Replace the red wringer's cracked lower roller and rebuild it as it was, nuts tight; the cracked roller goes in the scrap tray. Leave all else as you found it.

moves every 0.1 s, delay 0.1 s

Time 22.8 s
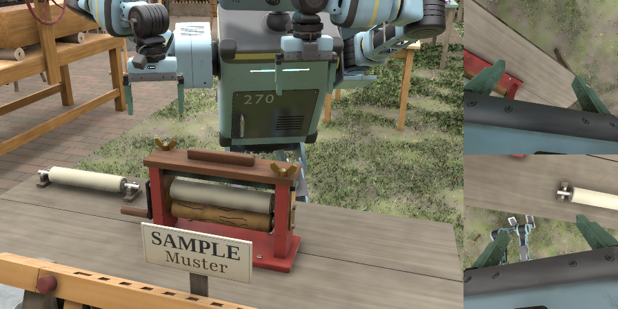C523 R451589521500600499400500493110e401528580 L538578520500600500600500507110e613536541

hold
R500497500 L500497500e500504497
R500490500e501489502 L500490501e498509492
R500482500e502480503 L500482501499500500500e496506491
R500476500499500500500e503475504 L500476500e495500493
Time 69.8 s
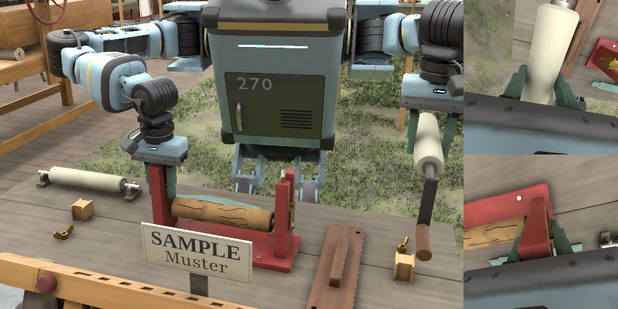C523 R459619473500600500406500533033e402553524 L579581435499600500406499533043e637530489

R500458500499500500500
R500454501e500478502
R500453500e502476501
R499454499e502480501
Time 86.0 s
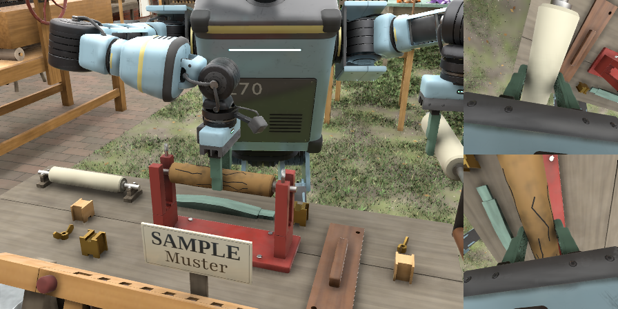C523 R491606464500600500468500405043e418541487 L587581433499600500402499520043e637530494

R487450495498501501500e490475511
R469466490497501501500e479485517
R451487484496501501500e467498522
R441505482496501501500e462509525
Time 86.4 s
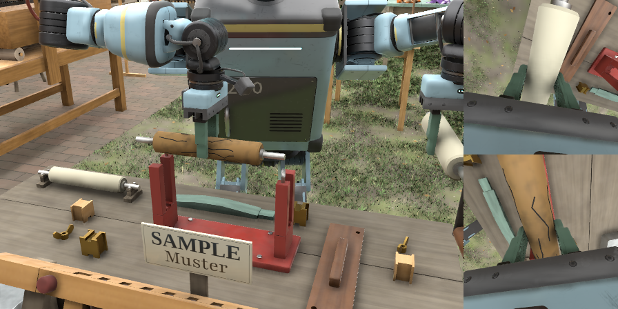C523 R482590461499600496467496406043e413532491 L587581433499600500402499520043e637529494

R440511481496501501500e464511526
R441516482497501502500e468512525
R441517482497501502500e473513525
R441517481496500502500e476513524
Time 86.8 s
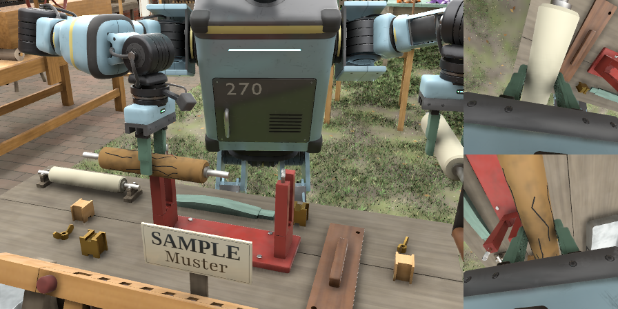C523 R456596452497600491466491406043e397537503 L587581433499600500402499520043e637530494

R441516481496500501500e479512523
R441515481496501501500e483513520
R441516481496501502500e486510518
R442515481496501502500
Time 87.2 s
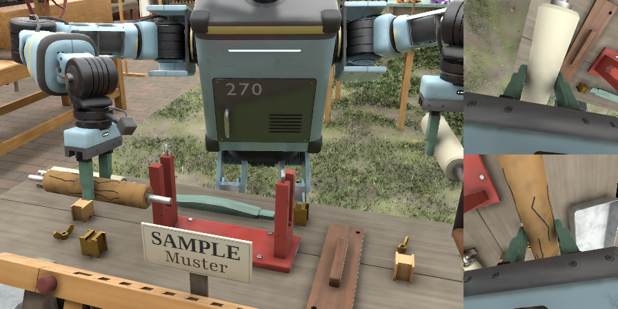C523 R430604443495599486466485407043e388543513 L587581433499600500402499520043e637530494

R442515482497501502500
R441516481497501501500
R441515480496501501500
R441515481496501502500e499507501
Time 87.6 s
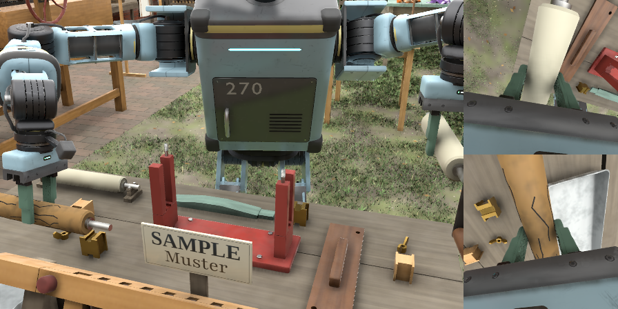C523 R404612435493598482465481408043e384548518 L587581433499600500402499520043e637530494

R442515481495501502500e501507497
R444518480495501502500e505509490
R447522481496501502500
R458532485496500501500
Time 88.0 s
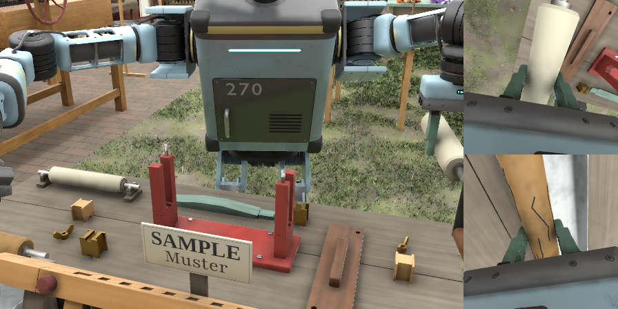C523 R378621427491597476465475410043e384552517 L587581433499600500402499520043e637530494

R472540490496500501500
R486535494
R497524497
R502516499
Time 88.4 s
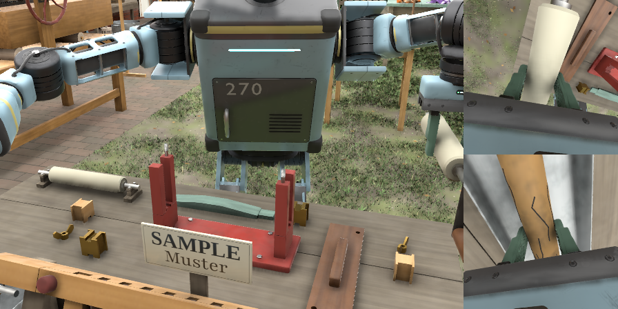C523 R367637423490596473465471411043e389561511 L587581433499600500402499520043e637530494

R502511499
R501505500
R501500500
hold
hold
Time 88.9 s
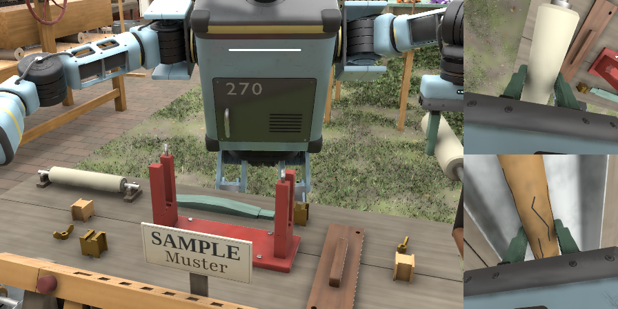C523 R367641423490596473465471411043e390565510 L587581433499600500402499520043e637530494

R501502500500500500512
hold
hold
hold
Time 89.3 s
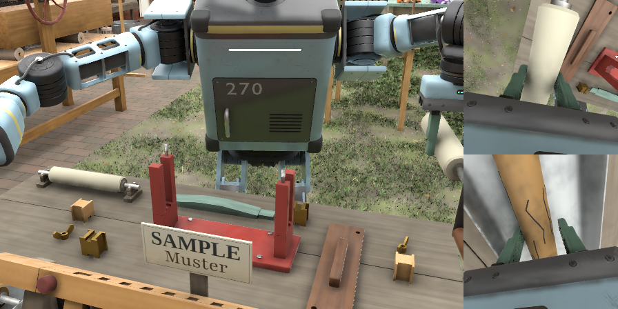C523 R367641423489596472465470411055e390565509 L587581433499600500402499520043e637530494

R501493502500500500511
R502478505
R504462512501499500500e485475517
R508452522504498499500
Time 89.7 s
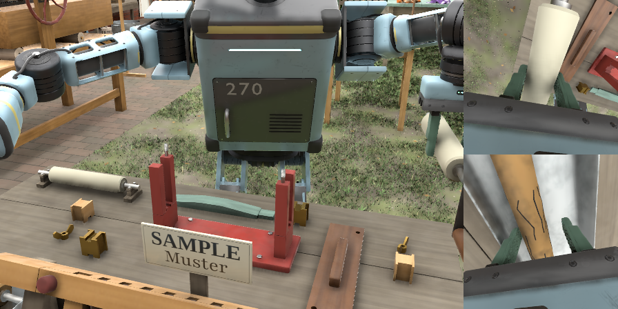C523 R368635424489596473465471411066e388562511 L587581433499600501402499520043e637530494

R513456536506497498500
R518471550507496498500
R521483559507496498500
R523489563506496498500
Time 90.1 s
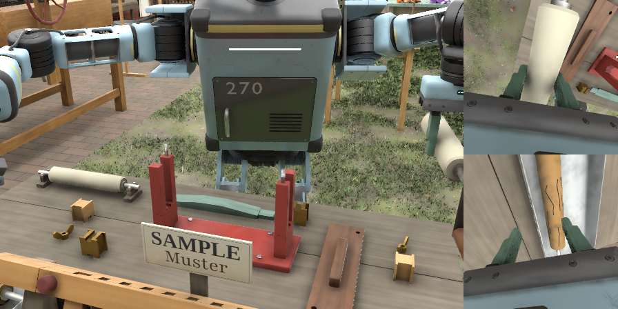C523 R375619441492598480469479407066e379553526 L587581433499600501402499520043e637530494

R524490564506496498500
R524491564506497498500
R524491563507497497500
R524491563507496497500
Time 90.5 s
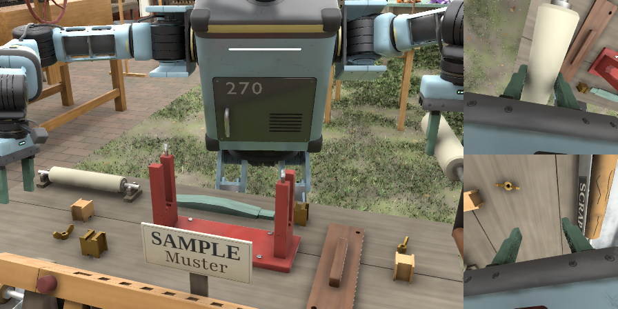C523 R385615469495599487474487404066e373552548 L587581433499600500402499520043e637530494

R523492563507496497500e501506547
R523492562506496497500e504509546
R519500551506497498500e505508536
R511514531505498498500e504504520
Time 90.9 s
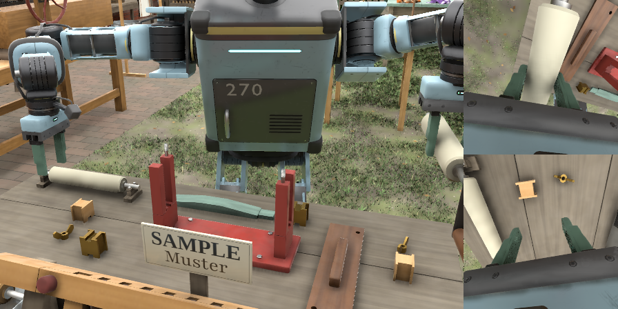C523 R395611495499600496479495402066e372555569 L587581433499600501402499520043e637530494

R505518514e501501508
R501510504e500500503
R500503501e500501500
R500500501
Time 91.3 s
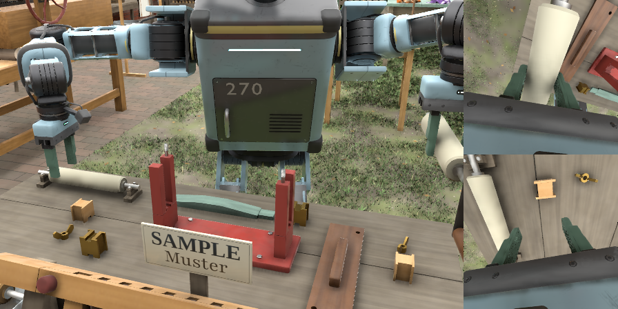C523 R397617500500600499480499402066e373556574 L587581433499600500402499520043e637530494

hold
hold
B499501499
B492505490
B481513475
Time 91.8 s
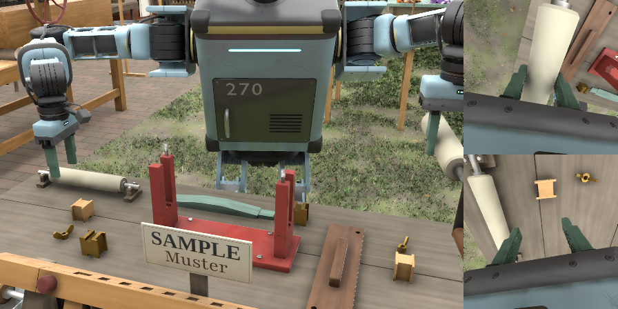C523 R397617501500600499480499402066e373556575 L587581433499600500402499520043e637530494

B472521463
B469524460
B474519467
B486510482
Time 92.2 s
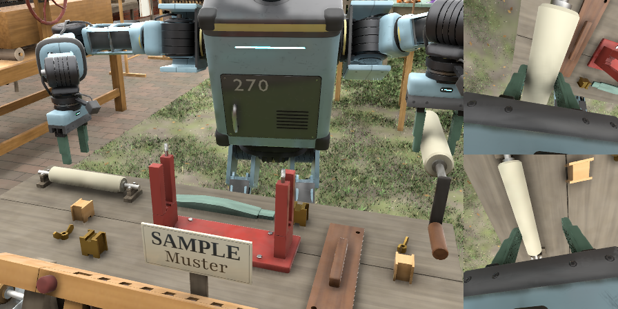C523 R399616523500600499471499404066e383556598 L582581438499600500404499529043e637530493

hold
hold
hold
hold
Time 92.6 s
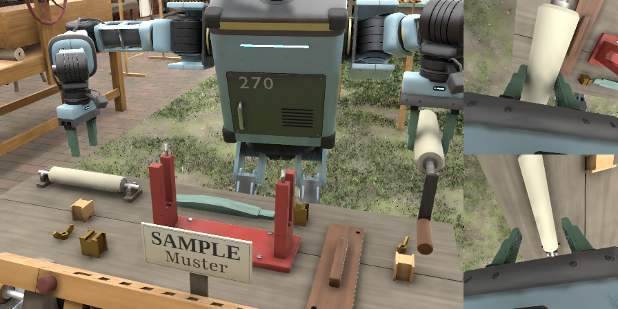C523 R400617529500600499468499405066e387556606 L581581439499600501405499532043e638530492

hold
hold
hold
R498512500
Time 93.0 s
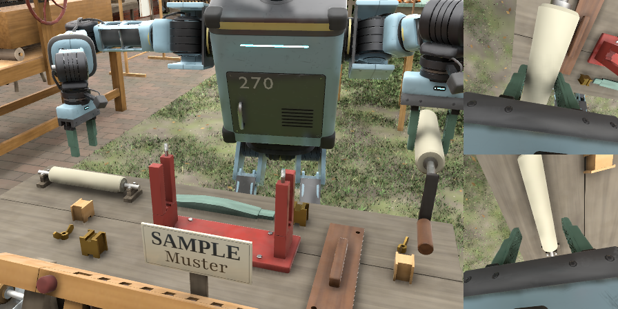C523 R400617529500600499468499405066e386556606 L581581439499600500405499532043e638530492

R498524501
R497533501
R496536500
R497535500
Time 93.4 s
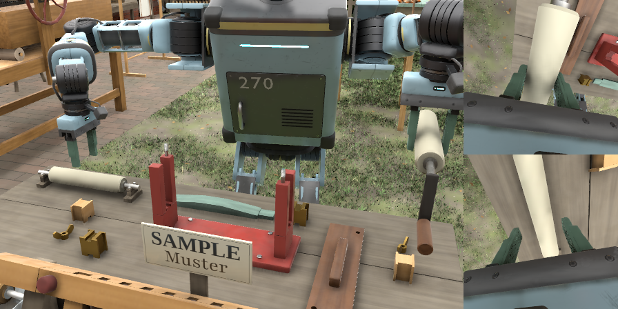C523 R399626529500600499468499405066e386556605 L581581439499600500405499532043e638530492

R499530501
R500522501
R500515500500500500460
R500508500500500500460
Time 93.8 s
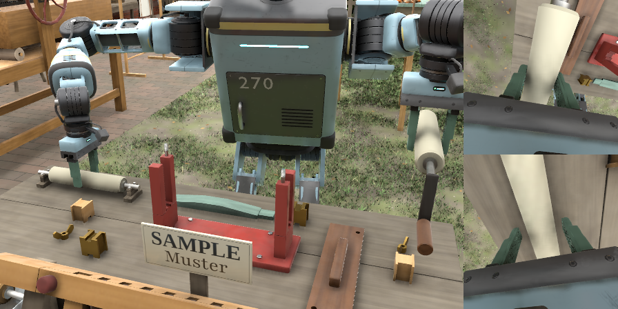C523 R399639529500600499468500405066e385556601 L581581439499600500405499532043e638530492

R499503500500500500460
R499500501500500500460
R500500501500500500490
R500500501500500500490
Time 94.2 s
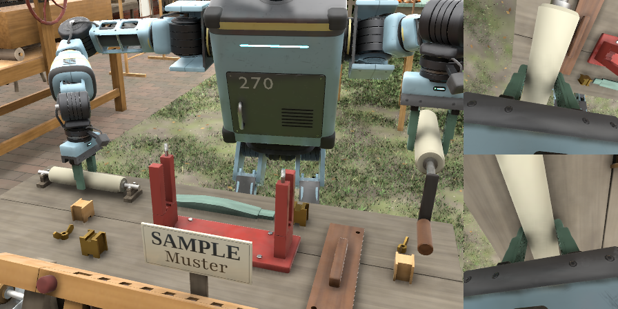C523 R399641529500600500468500405043e385556600 L581581439499600500405499532043e638530492

R500500501500500500490
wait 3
R500484501
R500467500
R500449499e505501516
R500436499e504503514
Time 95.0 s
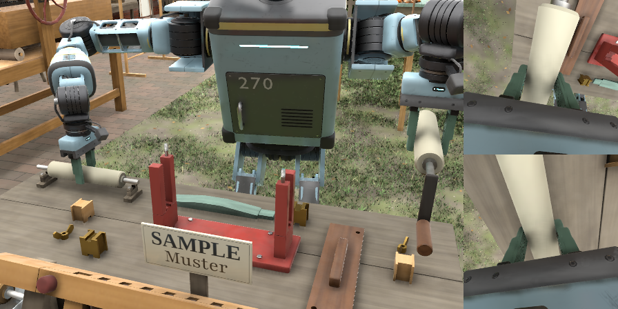C523 R399635529500600500468500405044e385556602 L581581439499600501405499532043e638530492

R500432499e502502508
R502433497
R510437492
R520442485
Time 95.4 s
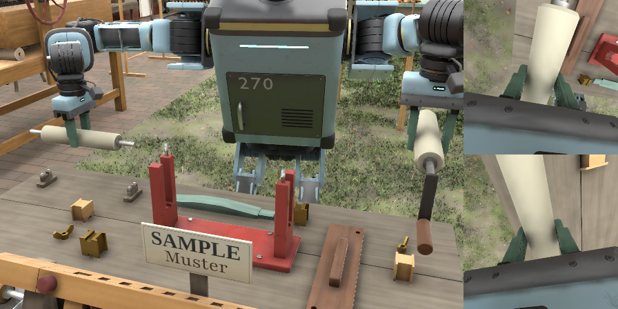C523 R399608529500600500468500405043e386556606 L581581439499600501405499532043e638530492

R534456475
R545470467
R551483463e496482440
R552491463e501480439 Le500497501
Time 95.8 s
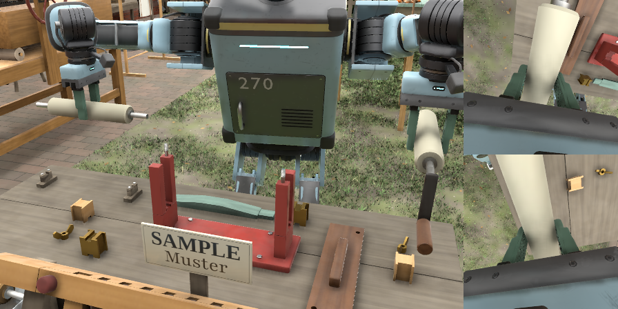C523 R412589520500600500468500405043e383551589 L581581439499600500405499532043e638530492

R553494463e507480437
R553494463e512482436
R553494462e518484436
R553494462499500500500e523484439
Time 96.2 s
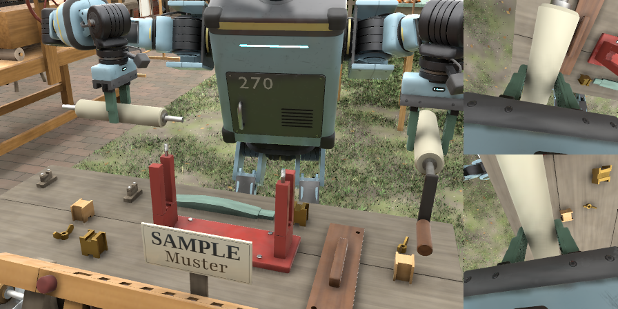C523 R435587504500600500468500405043e386543562 L581581439499600501405499532043e638530492

R553495462e530486439
R553494462e535486443
R554494462e539488447
R553495462e543490451
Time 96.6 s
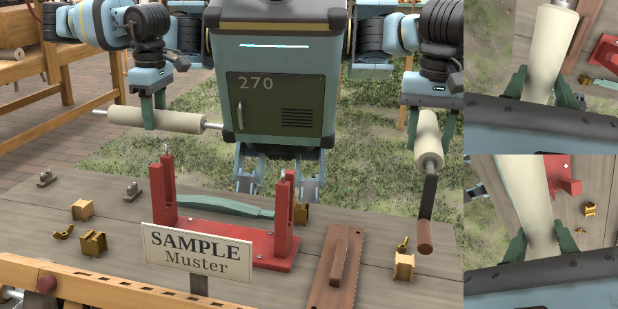C523 R458585487500600500468500405043e398537536 L581581439499600500405499532043e638530492

R553496462e546493455
R552498463e547496460
R546514468e543504467
R536529474
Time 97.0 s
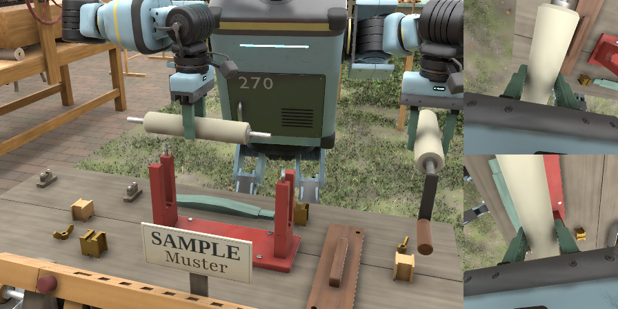C523 R481585471500600500468500405043e418534516 L581581439499600500405499532043e638530492

R520533485
R508527494
R501515499
hold
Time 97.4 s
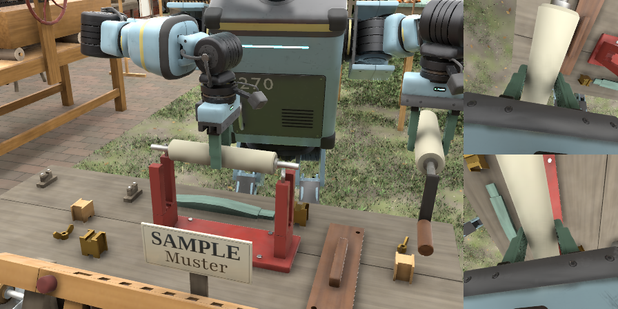C523 R491598464500600500468500405043e428541508 L581581439499600501405499532043e638530492

hold
hold
R499500501
R498503501500500499500
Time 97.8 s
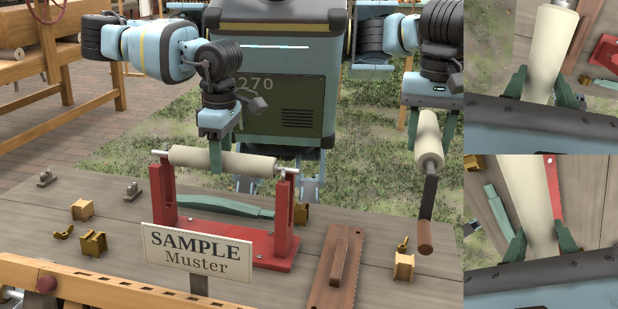C523 R491599464500600500468500405043e427542508 L581581439499600501405499532043e638530492

R498512501
R499521501
R500529501e500512499
R500531500e500514499
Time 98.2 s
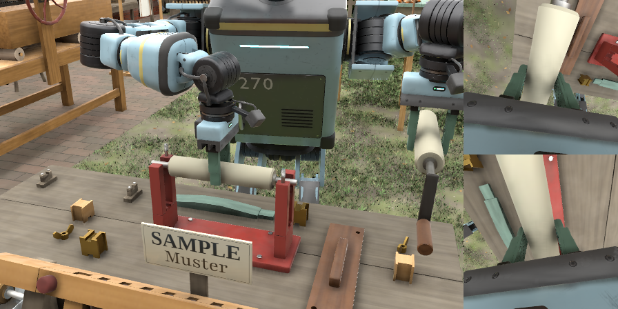C523 R491607464501600500468500405043e427545508 L581581439499600501405499532043e638530492

R500532501e502516498
R500533502e502517498
R500529501e502515499
R500525501e502514499
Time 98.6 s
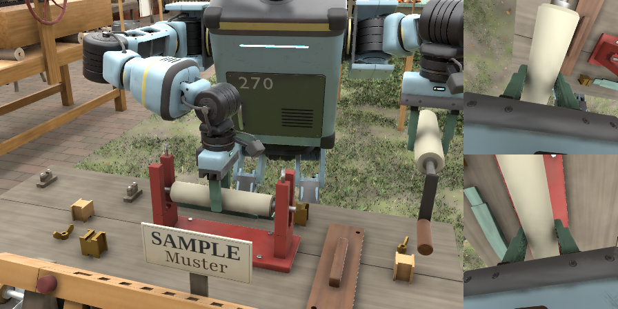C523 R491622464501600500468500405043e427552508 L581581439499600501405499532043e638530492

R500517500e502509499
R500511501e501506500
Re500501500
R500499501
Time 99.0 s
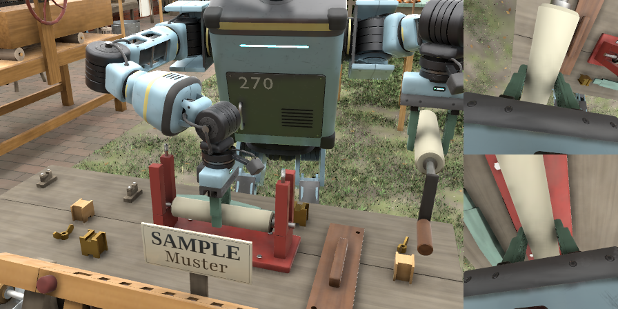C523 R491630464501600500468500405043e428557507 L581581439499600500405499532043e638530492

hold
hold
R500501501500500500516
hold
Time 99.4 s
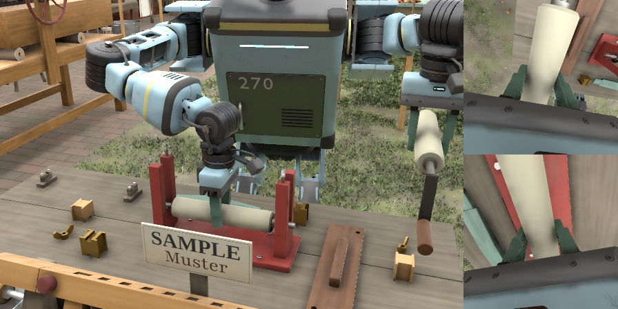C523 R491630464501600500468500405044e428557507 L581581439499600501405499532043e638530492

hold
hold
R500497500500500500490
R500484501
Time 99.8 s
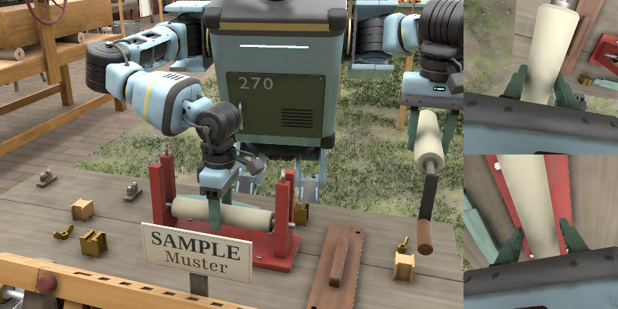C523 R491630464501600500468500405059e428557507 L581581439499600501405499532043e638530492

R503470502
R517465508
R535469516e518480492
R549482522
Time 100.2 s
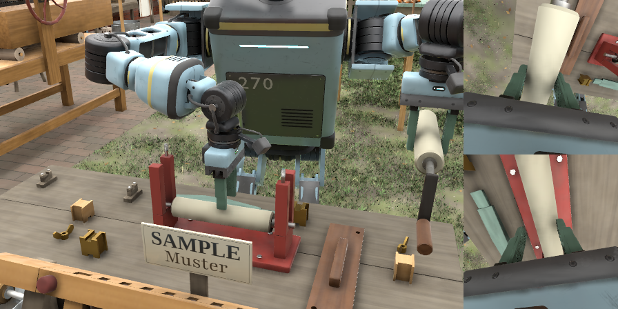C523 R496618467501600499468500405049e429553507 L581581439499600501405499532043e638530492

R556496526
R558504528
R557504527e547501487
R554511525500500500500
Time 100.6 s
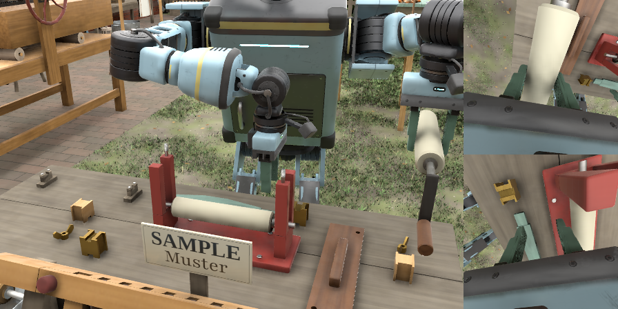C523 R520616478501600500468500405049e444550501 L581581439499600501405499532043e638530492

R546520522
R529527514500500500500
R511527505
R502517501
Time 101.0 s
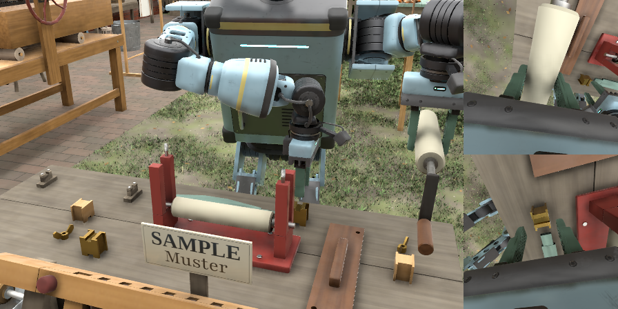C523 R537626485500600500468500405049e461555498 L581581439499600501405499532043e638530492

hold
hold
hold
R499511500
R498522500
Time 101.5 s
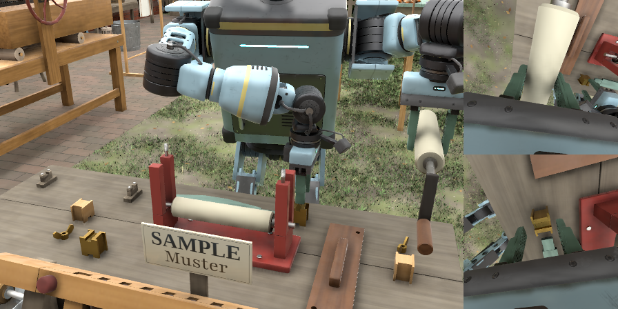C523 R537628485500600500468500405049e462557498 L581581439499600500405499532043e638530492

R499523501e503510501
R500516500499500500460
R500509500499500500460
R500504501500500500460
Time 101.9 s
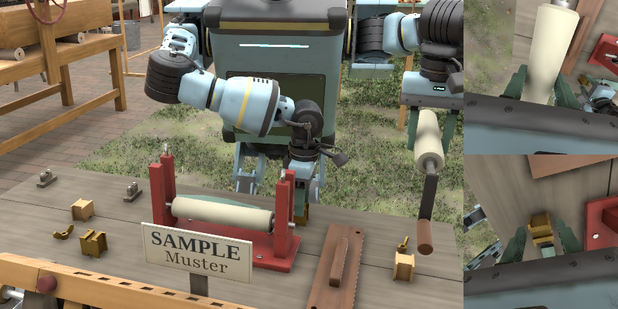C523 R536637485500600499468499405049e463561498 L581581439499600500405499532043e638529492

R500501500500500500464
hold
hold
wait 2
R500486500500495500500
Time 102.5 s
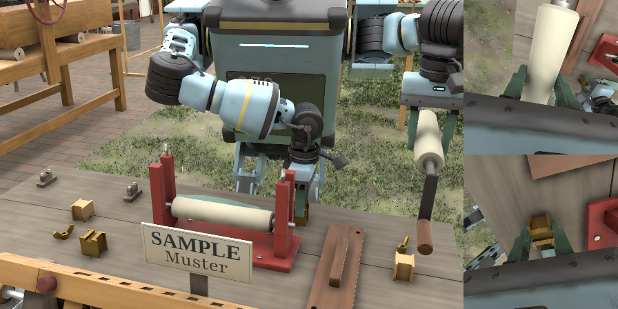C523 R536638485500600499468499405033e463562499 L581581439499600501405499532043e638530492

R500470500500489500500
R500453500500482500500
R499443500500475500500
R499438498500472500500e494464501
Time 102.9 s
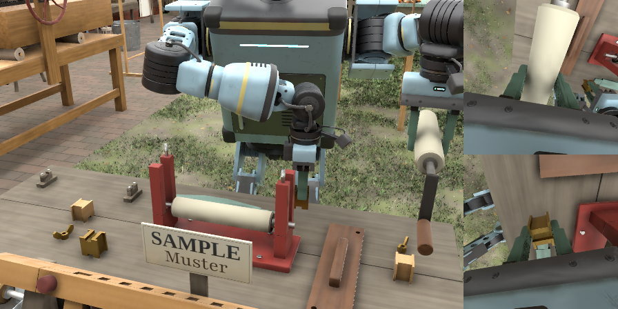C523 R536623485500600499488499401033e462556498 L581581439499600501405499532043e638530492

R498440494500470500500e496466502
R494444486500466500500e495472503
R489450476500463500500
R485461466500462500500
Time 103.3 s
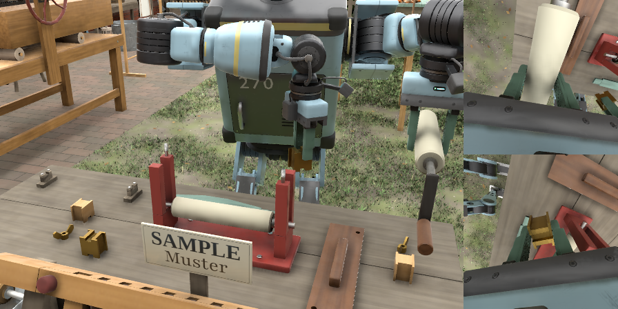C523 R534598481501600500536499407033e459542499 L581581439499600500405499532043e638530492

R482472461500461500500
R481480458500462500500
R480485456499463500500e503498500
R484496464499468500500e506499499
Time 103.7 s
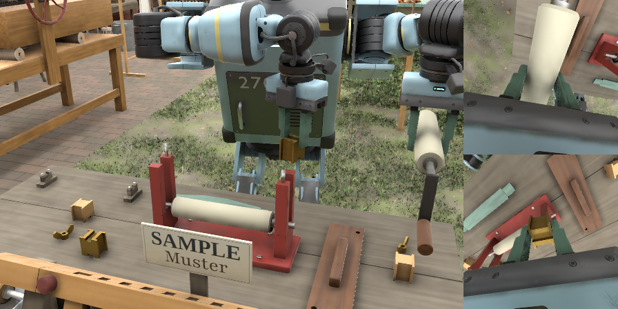C523 R527587463501600501580500441033e458539499 L581581439499600501405499532043e638530492

R490510479499477500500
R496515492499486501500
hold
hold
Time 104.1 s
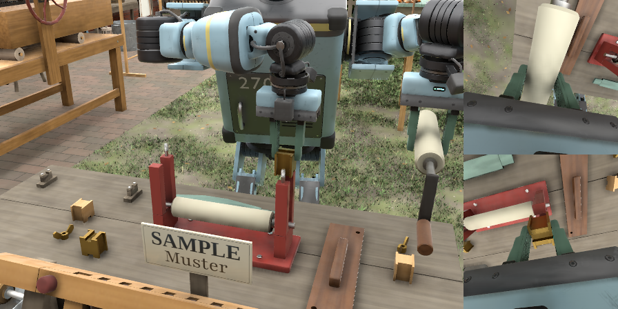C523 R523590455500600500595500467033e459541499 L581581439499600501405499532043e638530492

hold
R500499501
hold
R501500500
R501502500499500499500
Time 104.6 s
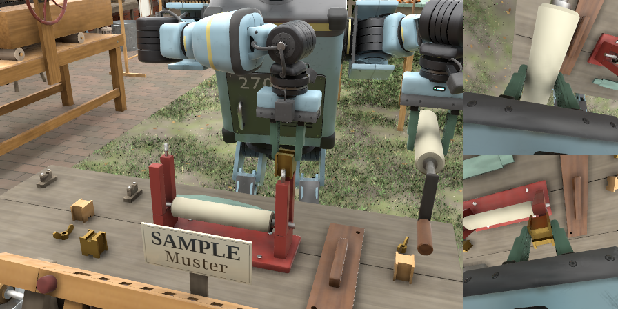C523 R523591455500600500594500467033e459541499 L581581439499600501405499532043e638530492

R501505501
R500508501
R499512500
R499516501
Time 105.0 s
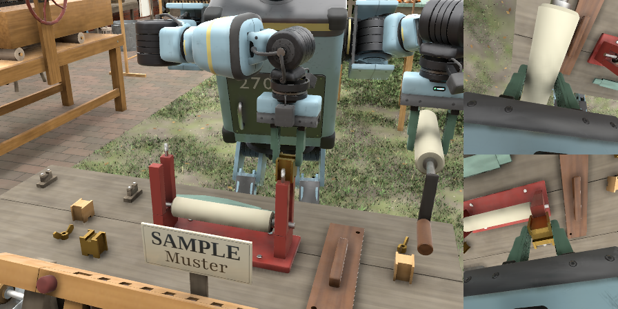C523 R523594455501600499595499467033e459543499 L581581439499600501405499532043e638530492

R500523501
R500529501
R500532501e500515499
R500531501e501514499
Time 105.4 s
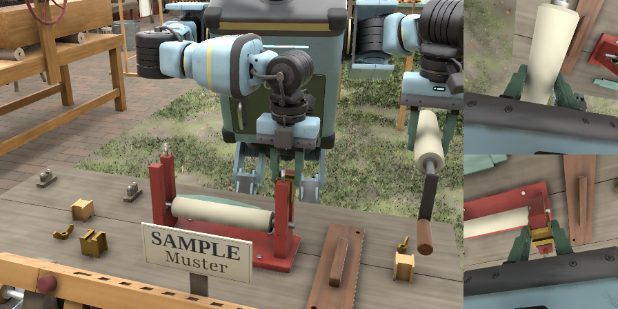C523 R523605455501600499594499467033e458549498 L581581439499600501405499532043e638530492

R500528501e500514500
R500524501e501513500
R500516501e501509500
R500510501e501506500
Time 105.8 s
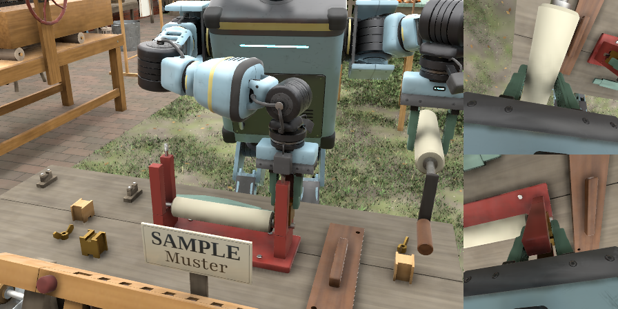C523 R523617455501600499594499467033e459555498 L581581439499600500405499532043e638530492

R500504501e501502500
hold
R500500501
hold
R500501501500500500516
